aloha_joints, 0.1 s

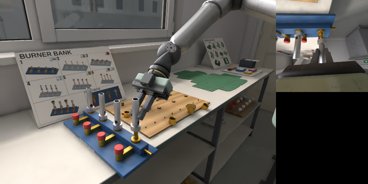R joints 94 66 63 118 -26 15 -62, 498 -232 130, 65 37 -67, -50 87 0, 19. Torso joints 544. Base. Camera 655 156 358, -35 -86 -36, -93 37 1
[1.635, 1.151, 1.098, 2.053, -0.446, 0.254, -1.090, 0.17, 0.544, 0.000, 0.000, 0.000]

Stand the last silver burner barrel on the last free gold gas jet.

[1.633, 1.157, 1.093, 2.051, -0.448, 0.250, -1.092, 0.00, 0.544, 0.000, 0.000, 0.000]
